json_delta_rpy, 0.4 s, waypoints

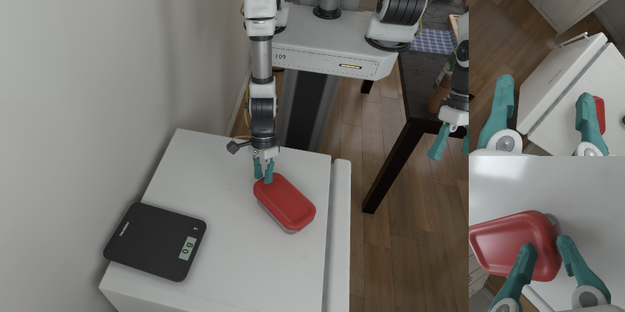R 469 -95 78, 43 15 -89, -58 -72 -39, 24. L 491 274 301, 40 9 -91, 47 -87 12, 72. Camera 1021 -50 798, -64 -14 -76, -23 97 1

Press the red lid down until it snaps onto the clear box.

{"right": {"position": {"x": 22.9, "y": 28.7, "z": 21.7}, "grip": 0.04}, "left": {"position": {"x": -0.5, "y": -0.2, "z": 0.3}}}
